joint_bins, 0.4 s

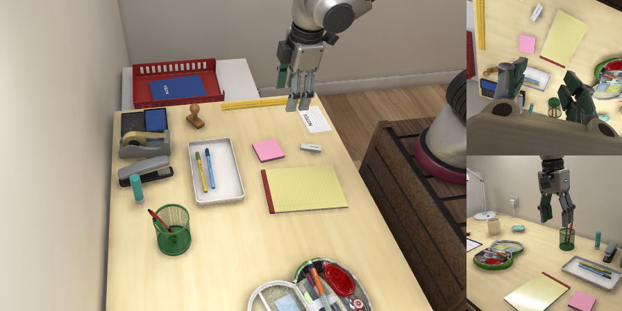R joints 2 6 120 -4 53 -2, 679 -181 300, 3 -6 -100, -3 100 -6, 69. Camera 954 491 833, -15 -68 -72, -98 18 3

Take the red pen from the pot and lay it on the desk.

105 163 95 113 111 165 64
